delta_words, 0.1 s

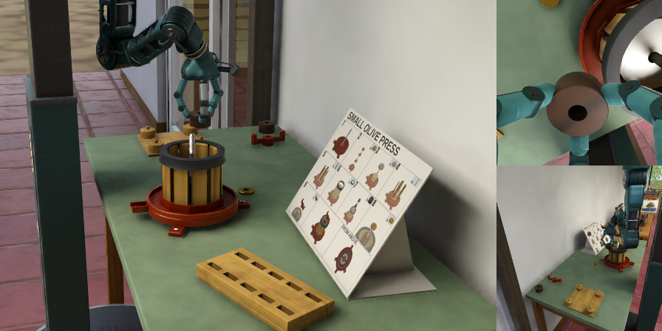R -108 503 1717, -1 100 1, -72 0 -69, 45, tips 0 -32 152, 26 15 152, -27 16 152. Base. Camera 723, 1 35 94, 100 -3 0

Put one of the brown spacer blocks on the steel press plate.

R left 2 up 13 near 24 tipnear 1 cw 9 close 15t500516494i481488491m519488492 B500500500
